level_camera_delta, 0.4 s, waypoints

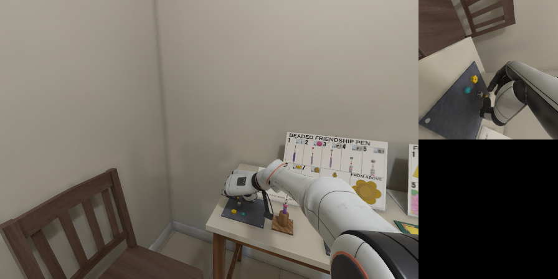R 136 508 670, 20 80 57, -94 0 34, 7, tips 24 46 155, 25 88 157, 9 61 105, -14 57 94, -30 55 85. Base. Camera 540, 0 32 95, 100 0 0

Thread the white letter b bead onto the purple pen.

R500517501500500500499t500500500i500499500m500501500r500500499l499501499
